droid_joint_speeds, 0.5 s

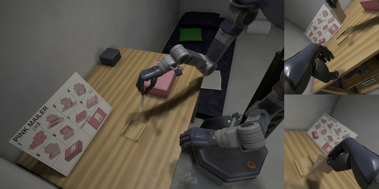R joints -9 29 -18 102 -7 -70 29, 577 -14 986, 39 23 -89, 92 1 40, 0, tips 15 40 123, 21 51 125, 4 51 123, -12 47 121, -28 49 110. L joints 106 -11 -72 126 35 -89 -62, 417 241 905, 34 0 -94, -81 50 -30, 40, tips 15 -20 124, 21 -74 125, 4 -75 125, -12 -75 121, -27 -77 109. Torso joints 567. Base. Camera 556 540 1613, 4 -65 -76, -99 10 -14

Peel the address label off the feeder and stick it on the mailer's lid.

[0.00, 0.00, 0.00, 0.00, 0.00, 0.00, 0.00, 1.00, -0.002, -0.001, 0.002, 0.000, 0.000, 0.000, 0.000, 0.000, 0.000, 0.000, 0.000, 0.000, 0.000, 0.000, 0.000, 0.00, 0.00, 0.01, 0.00, 0.00, 0.00, 0.00, 0.59, 0.000, 0.000, 0.000, 0.000, 0.000, 0.000, 0.000, 0.000, 0.000, 0.000, 0.000, 0.000, 0.000, 0.000, 0.000, 0.000, -0.010, 0.005, -0.372]
